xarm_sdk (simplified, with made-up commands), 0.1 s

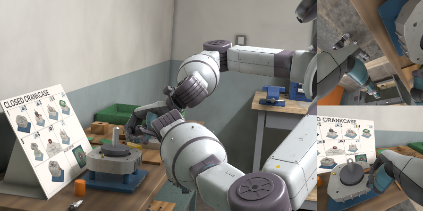R 686 13 973, 28 33 -90, 83 -55 6, 0, tips 24 47 133, 27 69 136, 9 55 80. L 517 40 935, -5 -99 -16, 17 -17 97, 119, tips 21 14 152, 30 -130 154, 6 -130 154. Base. Camera 272 1553 1380, 21 -96 -17, -97 -23 7
right.set_servo_cartesian([686.5, 13.1, 972.7, 176.2, -25.7, 58.2])
right.set_gripper_position(0)
right.move_thumb(24.2, 47.1, 133.1)
right.move_index(27.2, 68.6, 135.9)
right.move_middle(8.6, 55.4, 80.4)
left.set_servo_cartesian([517.3, 40.3, 934.6, 99.4, 10.1, -1.2])
left.set_gripper_position(850)
left.move_thumb(21.4, 13.5, 151.9)
left.move_index(29.9, -129.6, 153.6)
left.move_middle(5.8, -130.1, 154.5)
base.move(0.0, 0.0, 0.0)

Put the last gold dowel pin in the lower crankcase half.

right.set_servo_cartesian([683.8, 12.3, 974.2, 176.9, -34.9, 57.4])
right.set_gripper_position(3)
right.move_thumb(25.2, 50.6, 131.9)
right.move_index(28.3, 64.8, 134.4)
right.move_middle(8.6, 55.4, 80.3)
left.set_servo_cartesian([517.1, 40.3, 934.6, 99.4, 10.1, -1.2])
left.move_thumb(21.3, 13.5, 151.9)
left.move_index(29.9, -129.5, 153.6)
left.move_middle(5.8, -130.0, 154.5)
base.move(0.1, 0.0, 0.0)
